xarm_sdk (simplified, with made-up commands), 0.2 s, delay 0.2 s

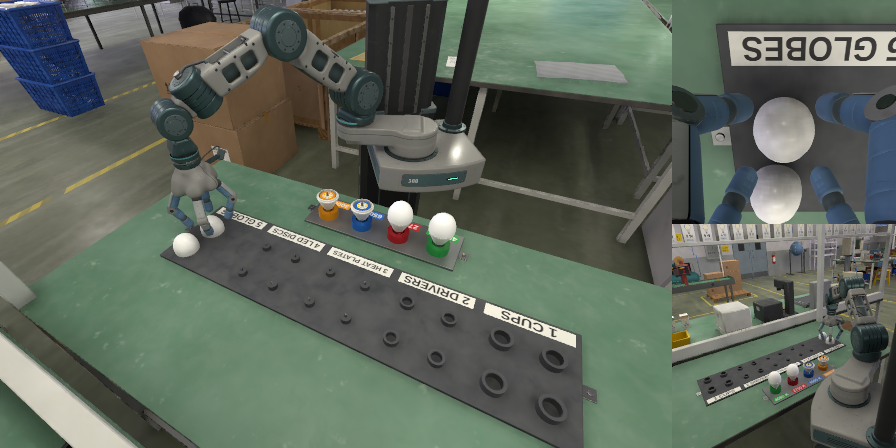R 260 -566 45, 0 0 -100, 97 22 0, 75, tips 0 -46 157, 47 0 157, 0 47 157, -47 0 157. Base. Camera 926 -264 575, -75 3 -66, 7 100 -3
arm.set_servo_cartesian([259.7, -565.5, 44.5, -179.9, 0.0, 102.9])
arm.set_gripper_position(395)
arm.move_thumb(0.0, -46.4, 157.3)
arm.move_index(47.3, 0.0, 157.2)
arm.move_middle(0.0, 47.2, 157.5)
arm.move_ring(-47.4, 0.0, 157.1)
base.move(0.0, 0.0, 0.0)

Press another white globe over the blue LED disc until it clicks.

arm.set_servo_cartesian([259.4, -565.7, 20.9, -180.0, 0.1, 102.9])
arm.set_gripper_position(316)
arm.move_thumb(0.0, -38.1, 157.3)
arm.move_index(41.1, 0.0, 157.2)
arm.move_middle(0.0, 39.3, 157.5)
arm.move_ring(-41.2, 0.0, 157.1)
